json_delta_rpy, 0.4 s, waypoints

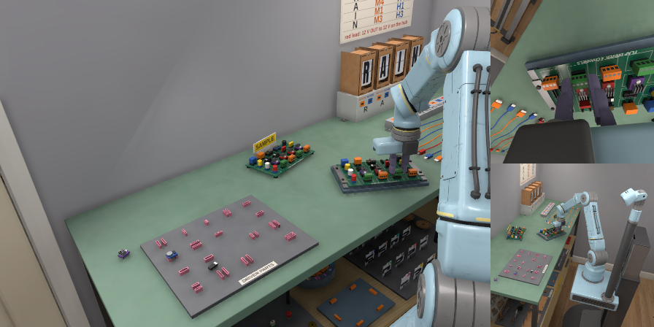R 413 -353 51, -1 0 -100, 53 85 0, 20. Base. Camera -110 469 577, 75 -47 -47, -57 -82 -8

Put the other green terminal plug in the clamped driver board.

{"arm": {"position": {"x": 0.0, "y": 0.0, "z": -12.0}, "grip": 0.00}, "base": {"forward": 0.0, "left": -0.4, "turn_left": 0.0}}
